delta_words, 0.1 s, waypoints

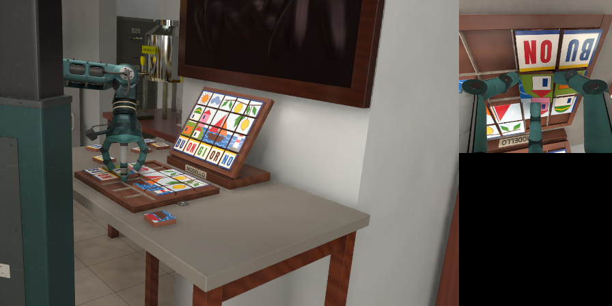R -260 360 1176, -3 98 18, -19 -18 97, 56, tips 0 -37 152, 33 19 152, -29 17 152. Base. Camera 1195, 2 24 97, 100 -6 0

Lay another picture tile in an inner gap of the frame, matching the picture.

R right 0 tipaway 0 open 5t500497500i502501500m498501500
